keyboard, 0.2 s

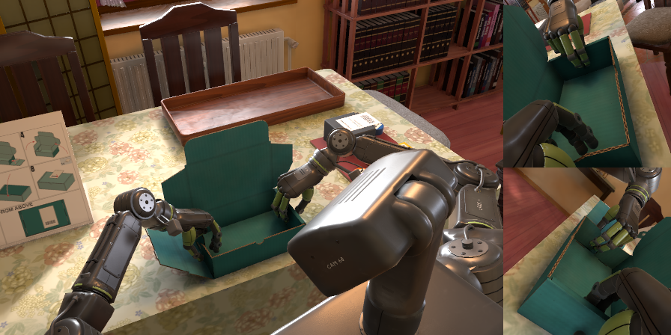R 60 752 836, -20 98 -4, -90 -21 -39, 9, tips 16 35 122, 23 59 123, 6 60 123, -11 44 56, -22 42 51. L -137 753 725, 18 98 -9, -72 7 -69, 25, tips 15 -27 124, 24 -66 126, 6 -67 126, -10 -41 64, -21 -38 60. Base. Camera 1544, -3 58 81, 100 5 0

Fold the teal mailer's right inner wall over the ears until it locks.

R> x9 thumb 0 1 0 ring 0 1 1 L> r3 z7 thumb 0 6 1 index 0 -7 0 middle -1 -6 0 ring -1 0 3 little 0 1 2
